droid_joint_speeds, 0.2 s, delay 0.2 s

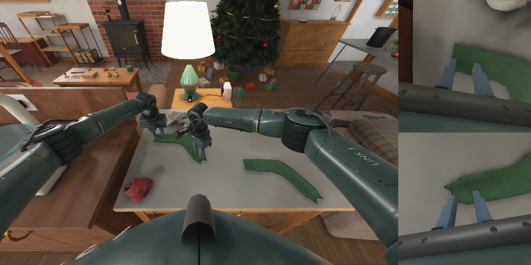R joints 76 6 -97 64 -100 77 -64, 511 1 803, 0 -1 -100, 82 57 0, 30. L joints 69 22 -78 52 -112 74 30, 620 203 802, 13 0 -99, 0 -100 0, 30. Torso joints 390. Base. Head 0 45. Camera 111 0 1320, 71 0 -71, 0 -100 0

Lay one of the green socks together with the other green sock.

[-0.06, -0.02, -0.02, -0.06, -0.03, -0.06, -0.02, 0.72, -0.05, -0.04, -0.01, -0.09, -0.01, -0.07, -0.04, 0.72, 0.000, 0.000, 0.000, 0.00, 0.00, 0.00]
